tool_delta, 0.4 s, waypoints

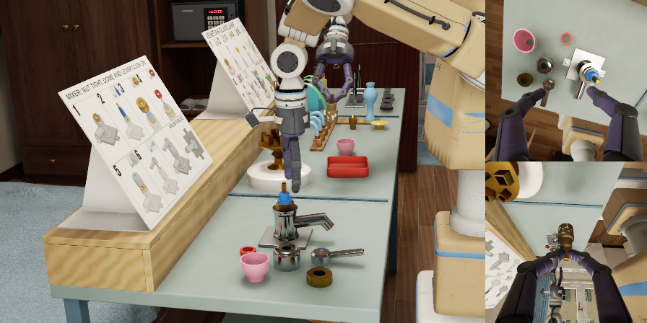R 198 347 1591, -14 82 -56, 97 0 -24, 1, tips 0 -8 145, 0 9 146. L 74 434 1251, -1 100 -2, -9 2 100, 66, tips 0 42 146, 0 -41 146. Base. Camera 589, -2 30 95, 100 5 0

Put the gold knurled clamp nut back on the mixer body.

R500500500500500500499t500529481i500454462 L484402515500499394502t500501500i500499500 B500500500
